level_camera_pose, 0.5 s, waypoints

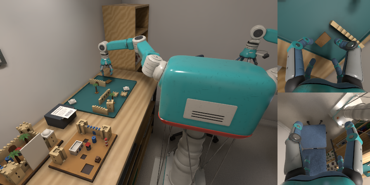R 652 371 863, 0 100 0, -96 0 27, 126, tips 0 -73 123, 72 0 123, 0 72 123, -72 0 123. L -257 533 1122, -1 100 0, -52 0 -85, 73, tips 0 43 124, 43 0 123, 0 -43 123, -43 0 123. Base. Camera 632, 1 54 84, 100 -1 0
R663593466500600500404500527126t500500500i500500500m500500500r500500500 L436633530499600500448500415073t500500500i500500500m500500500r500500500 B500500500

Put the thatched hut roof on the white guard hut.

L436650531499600499450499414074
